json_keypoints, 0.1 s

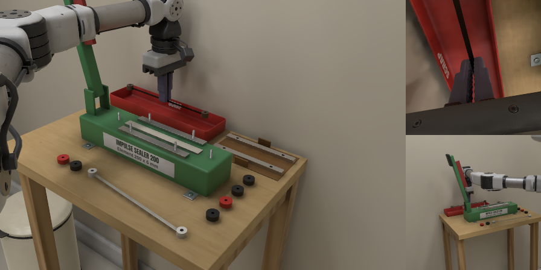R 885 147 67, -1 0 -100, -98 18 1, 5. Base. Camera 76 -327 487, 79 36 -49, 43 -90 5
{"arm": {"points": [885.8, 146.7, 186.8, 897.4, 144.4, 66.7, 872.9, 148.9, 66.8]}, "base": [0.0, 0.0, 0.000]}

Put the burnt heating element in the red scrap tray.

{"arm": {"points": [885.8, 146.7, 168.8, 895.0, 144.8, 48.7, 875.3, 148.4, 48.8]}, "base": [0.0, 0.2, 0.000]}
